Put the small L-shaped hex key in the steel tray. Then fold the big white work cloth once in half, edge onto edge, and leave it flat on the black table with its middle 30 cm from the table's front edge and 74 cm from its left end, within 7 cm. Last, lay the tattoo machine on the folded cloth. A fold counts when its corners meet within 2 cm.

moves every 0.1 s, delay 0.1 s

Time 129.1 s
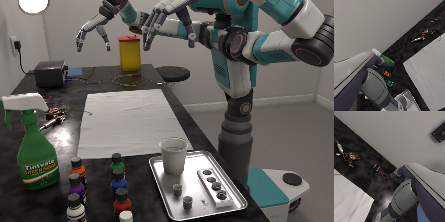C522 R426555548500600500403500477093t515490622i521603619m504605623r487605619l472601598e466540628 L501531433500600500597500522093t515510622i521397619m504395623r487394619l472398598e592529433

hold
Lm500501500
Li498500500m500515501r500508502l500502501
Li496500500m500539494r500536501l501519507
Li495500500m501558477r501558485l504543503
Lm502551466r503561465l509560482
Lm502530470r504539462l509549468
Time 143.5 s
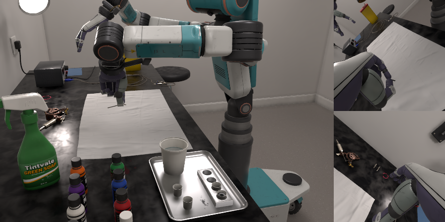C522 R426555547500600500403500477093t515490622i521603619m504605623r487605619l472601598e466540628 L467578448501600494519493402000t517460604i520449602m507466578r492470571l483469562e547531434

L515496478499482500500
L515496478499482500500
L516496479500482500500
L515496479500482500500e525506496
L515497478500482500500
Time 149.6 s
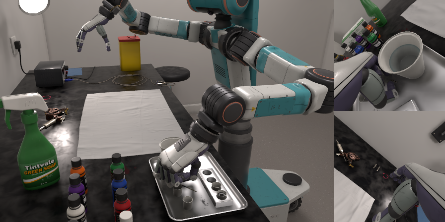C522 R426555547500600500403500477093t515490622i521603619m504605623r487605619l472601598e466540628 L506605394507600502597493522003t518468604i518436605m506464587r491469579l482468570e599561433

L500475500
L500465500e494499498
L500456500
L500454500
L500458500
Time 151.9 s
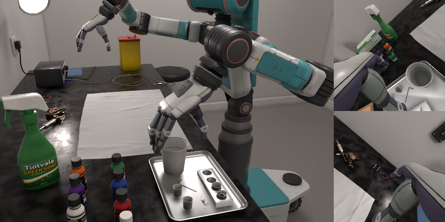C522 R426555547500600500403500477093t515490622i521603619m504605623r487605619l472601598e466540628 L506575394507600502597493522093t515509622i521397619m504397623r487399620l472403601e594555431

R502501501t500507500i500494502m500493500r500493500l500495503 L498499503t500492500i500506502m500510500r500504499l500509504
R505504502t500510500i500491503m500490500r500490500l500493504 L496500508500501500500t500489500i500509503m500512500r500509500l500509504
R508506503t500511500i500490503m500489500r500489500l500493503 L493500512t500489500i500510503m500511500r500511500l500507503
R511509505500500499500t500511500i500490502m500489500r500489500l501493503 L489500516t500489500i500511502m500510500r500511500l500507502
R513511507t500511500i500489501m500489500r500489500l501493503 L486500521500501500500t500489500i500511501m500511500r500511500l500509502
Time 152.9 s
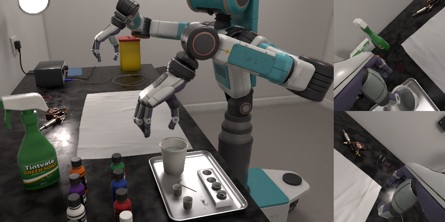C522 R438567553503600501402503478046t515515622i521576623m504576623r488576620l472582606e467546636 L493575411507600502598493520044t515484622i521424623m504427623r487424620l472424607e590552430

R521518509t500507500i500495500m500495500r500495500l500493501e505507513 L481500528500501500500t500492500i500505500m500503500r500504500
R519518509t500508500m500497500l500491501 L481501527t500493500i500504500r500502500l500501500
R518520508501500498500t500500499i500498500m500499500l500497501 L482503527500501500500t500499499i500506499m500503499
R515520506t501512496i500491498m500494498l500497500 L484507524t499500500i500501500m500501500
R510519504t500501500i500499500m500499500 L487512520
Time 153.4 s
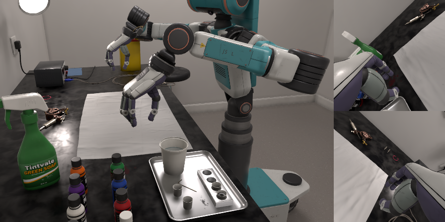C522 R449578558506600501403506479032t515522622i521569623m504570623r488570620l472574608e470551642 L482577426507600501598493518030t515476622i521432623m504431623r488430620l472429608e583547429

R507518504500500499500t500503500i500498500m500499500 L491515515t500495499i500501500m500501500
R505517503t501516495i499493498m500496499 L493517510500501501500t500499500i500499500m500499500
R504517501t500500501i500502500m500501500 L496519506t500498500i500501500m500500499
R503517501 L498519504i500499500m500499500
R502515501t499491503 L499518503
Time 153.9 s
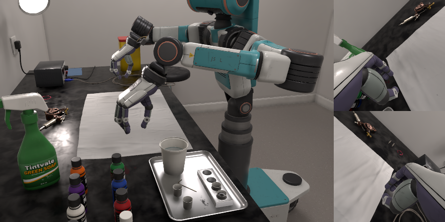C522 R452588559507600502403507478018t516533620i521564622m504567622r488570620l472572607e471557645 L478586433507600501598493517028t515475622i521431623m504431622r488430620l472429608e580546428

R501514501 L500518501
R501511500 L500515500
R500507500 L500509500
R500503500 L500504500
hold
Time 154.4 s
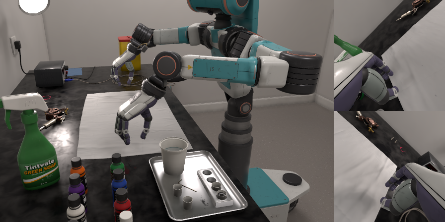C522 R452594560507600502403507479027t515526622i521569623m504569623r488570620l472572607e472561646 L477594433507600501598493517028t515474622i521431623m504431623r488430620l472429608e580547428

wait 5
R501499500
hold
hold
hold
R500504500 L501504500
R500509501 L501509500
R500513501 L501513501500499499500
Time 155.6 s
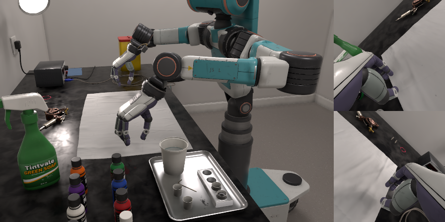C522 R452596560507600502403507478027t515526622i521569623m504569623r488570620l472572607e473562646 L478596433507600501598493517028t515474622i521431623m504431623r488430620l472429608e581548428

R500515500 L501514501
R500514500 L501513500
R500510500 L501511500
R501508500 L500508500
R500507501 L500506500
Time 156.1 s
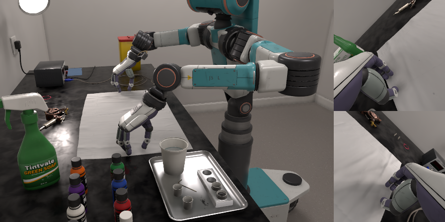C522 R452602560507600502403507479027t515526622i521569623m504569623r488570620l472572607e473565647 L478602433507600501598492518028t515474622i521431623m504431623r488430620l472429608e580548428

L501505500
R501504500 L501505500
Ri500501500m500502501 Lm500498501
hold
Rt500502500m500501501r500497500l500496500 Lt500499500m500499501r500502500l500503500
Rt500505500i500498500m500497501r500494500l500493500 Lt500495500i500502500m500502501r500506500l500506500
Rt500505500r500494500 Ll500506500
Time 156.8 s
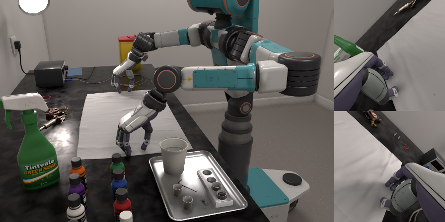C522 R452603560506600501402506479026t515526622i521568622m504568622r488569620l472571607e474566647 L478603433506600501598494518027t515474622i521432623m504433622r488431620l472429608e580548428

Rt500505500m500497501r500494500l500494500 Lt500496500i500502500m500503501r500506500l500506500
Rt500504500i500498501m500497501r500494500 Lt500496500i500503500m500503501r500506500l500505500
Rt500504500m500497501r500494500l500497500 Lt500496500m500503501r500506500l500504500
Rt500504500i500497500m500497501r500494500l501497500 Lt500496500i500503500m500503501r500506500l500505500
Rt500504500i500494499m500496500r500494500 Lt500496500i500503500m500503501r500506500l500504500
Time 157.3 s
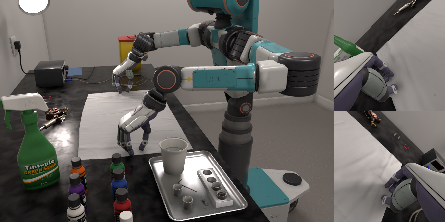C522 R452603560506600501402506479015t515533622i521565623m504562622r488559620l472562607e474566647 L477603433506600501598494518015t515467622i521435623m504439622r488440620l472438608e580548428

Rt500504500m500496501r500494500l500497500 Lt500496500i500503500m500503501r500506500l501505500
Rt500504500m500497501r500494499 Lt500496500i500503500m500503501r500506500l501505499
Rt500504500i500497499m500497501r500494499l500497500 Lt500496500i500503499m500503501r500506500l500505499
Rt500504500i500496499m500497501 Lt500496500i500504499m500503501r500505500l500504499
Rt500505500i500498500m500497501l500497500 Lt500496500m500503501l500501500
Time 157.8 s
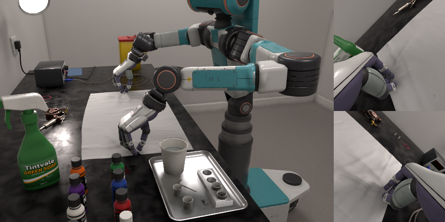C522 R452603560506600501403506479002t515539622i521558622m504554622r487549619l472558608e474566647 L478603433506600501598493518002t515461622i521441622m504447622r487450620l472447607e580548428

Rt500505500i500502501m500496501l500496499 L501504500t500495500i500499501m500503501l500501500
Ri500502500m500501500 Lt500495500m500504501l500503500
Rt500502499i500498500l500496499 Lt500494499m500499500
Rl500501500 Lt500499499i500502500
Ri500502501 Li500504499
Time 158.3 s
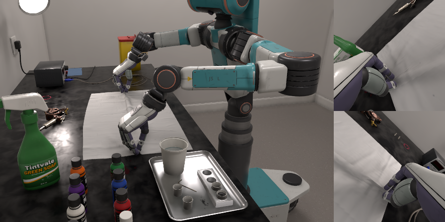C522 R452603560506600501403506479000t515540623i521557622m504553623r488548619l472553607e474566647 L478603433507600501598493518000t516460623i521441622m504450623r487453620l472450606e580548428

Ri500501500 Li500504499
Ri500497499 Li500504499
Ri500497499l500501501 Lm500499501
Ri500502501
Ri500504501 Li500504499
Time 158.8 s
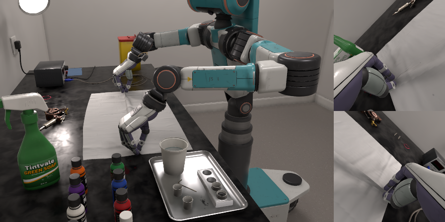C522 R452603560506600501403507479000t515540622i521555621m504553623r488548619l472556607e474566647 L478603433507600501598493518000t516460622i521444621m504449622r487453620l472450606e580548428

Rl500497499 Li500504499
Ri500499500l500495499 Li500504499
Ri500496499 Li500504499
Ri500495499l501500500 Li500504499
Ri500496499l500498500 Li500505499
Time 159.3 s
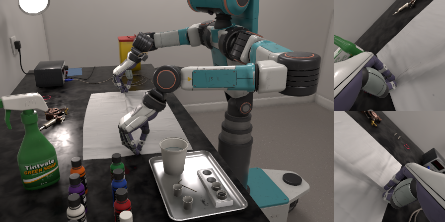C522 R452603560506600501403507479000t515540622i521557622m504553623r488548619l472551606e474566647 L478603433507600501598493518000t516461622i521446621m504449622r487453620l472450606e580548428

Ri500497499
Ri500496499 Lt500496498i500502499m500499500
Lt501489495i499505498m500502499
Ri500497499 Lt501482492i499508497m500504498
Ri500495498 Lt502480491i499509496
hold
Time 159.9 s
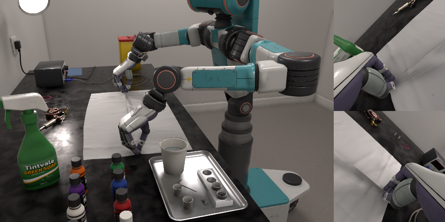C522 R452603560506600501403507479000t515540622i521554621m504553623r488548619l472550606e474566647 L478603433507600501598493518000t515460622i521448620m504449622r487453620l472450606e580548428

hold
Ri499499500 Lt502481492
Ri499506502 Li499509497
hold
Ri500501500
Ri500496499
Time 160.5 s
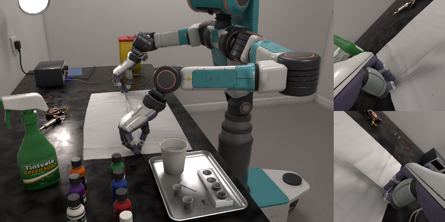C522 R452603560506600501403507479001t515540622i521558622m504553623r488548619l472550606e474566647 L478603433507600501598493518000t515460622i522448620m504449622r487453620l472450606e580548428

Ri500497499 Lt502481492m500505499
Ri500502501
Ri500501500
Ri500503501 Lt502480491i499509496
Ri500499500
Ri500502500 Lm501505498
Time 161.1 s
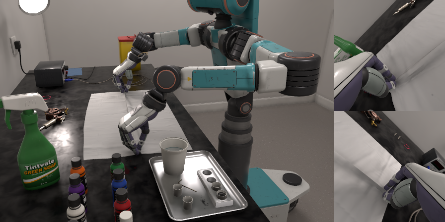C522 R452603560506600501403507479001t515540622i521558622m504553623r488548619l472550606e474566647 L478603434507600501598493518000t515460622i522449620m503450622r487453620l472450606e580548428

Ri500499500 Lt502480491
Ri500496499
hold
Ri500495499
Ri500495499
hold
Ri500495498
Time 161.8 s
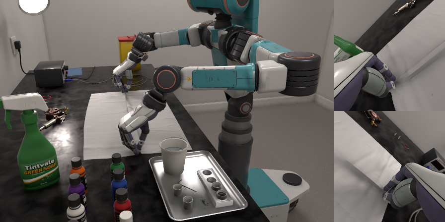C522 R452603560506600501403507479000t515540622i522554621m504553623r488548619l472550606e474566647 L478603433507600501598493518000t515459622i522449620m504450623r487453620l472450606e580548428

R500500501i500498499 L501501499
R500496501t501508497i499496499m500499500 L501497499
R500492500t502515494i499493498m500497499 L501493500
R501489500t502520491i499490497m500495498 L501490500
R501487500 L500487500
R500485500i499490496m500495498 L500485500
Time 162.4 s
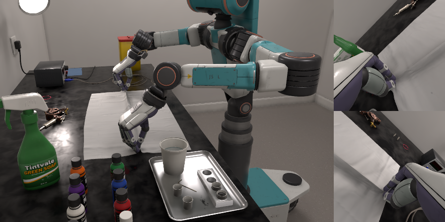C522 R452600560507600502403507479000t515540622i522553621m504553623r488548619l472550606e473564647 L478600433507600501598493518000t516457622i522449620m503449623r487453620l472450606e580548428

R500484500t502520491 L500484500
R500485500i498489496 L500485500
R500491500 L500490500
hold
hold
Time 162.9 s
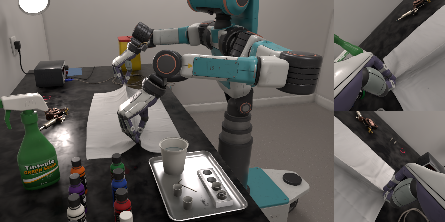C522 R452593560507600501403507479000t515541622i521553621m504552622r488548619l472550606e472561646 L478593433507600501598493518000t516457622i522449620m503449623r487453620l472450606e580547428

hold
hold
hold
L501501500
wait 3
R503496501e500494501 L503496500
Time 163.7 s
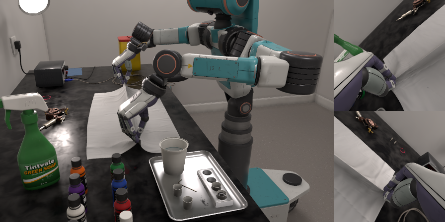C522 R452593560507600502403507479000t515541622i521554621m504552622r488548619l472550606e472561646 L478593433507600501598493518000t516457622i522449620m503449623r487453620l472450606e580547428

R506491501 L506491501
R511482502500501500500 L511482503
R516475503 L515474504
R521466504e498475500 L520465505500499500500
R525460505e500457503 L524460505
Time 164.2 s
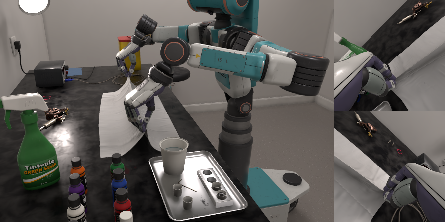C522 R458584561507600501402507479000t515541622i521554621m504552622r488548619l472550606e472556646 L484584434507600501598493518000t516457621i522449620m503449623r487453620l472450606e584548429

R525457505e504446504 L525458504
R523459503e508446505 L524459503
R518462499e508454500 L522461501501499500500e503498500
R510467495500499500500e504470494 L517466497501498500500e500499500
R497480489500498500500e498488490 L505481490500498499500
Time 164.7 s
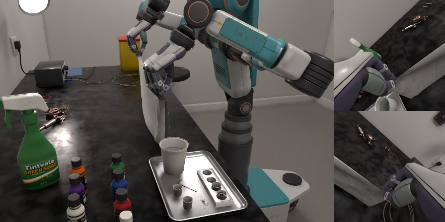C522 R470562562506600501402506479000t514541622i521553621m504552622r488548619l472550606e474530647 L496562436506600502598493520000t516457621i522449620m503449623r487453620l472450606e590549430

R486494485e494498486 L493494486500498499500
R481506485e493503489 L485506486
R481513487 L481514487500499501500
R479517489 L479516489499498502500
R476517490 L477516490499496503500
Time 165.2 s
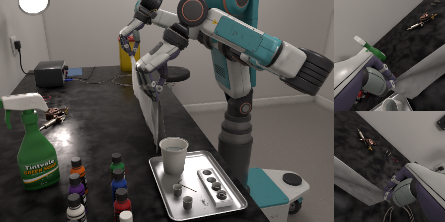C522 R461562555507600502403507478000t514541622i521553621m504552622r488548619l472550606e472529641 L490563429506600502597493523000t516457621i522449620m503449623r487453620l472450606e586547429

R473518490 L474518489499496504500
R472519488 L473519489499496504500
R471520489500500500500 L473520490498496504500
R470521491 L472521491498496504500
R470523492 L471523492499496504500
